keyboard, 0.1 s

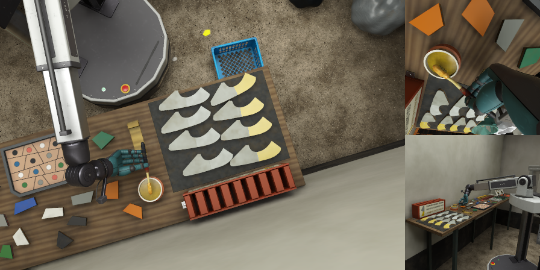R -197 1255 14, 95 30 12, -32 93 19, 6, tips 15 36 122, 22 58 122, 5 56 122, -12 54 119, -28 55 107. Base. Camera 2144, 0 100 9, 100 0 0

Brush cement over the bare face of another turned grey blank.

> a1 f5 s1 x6
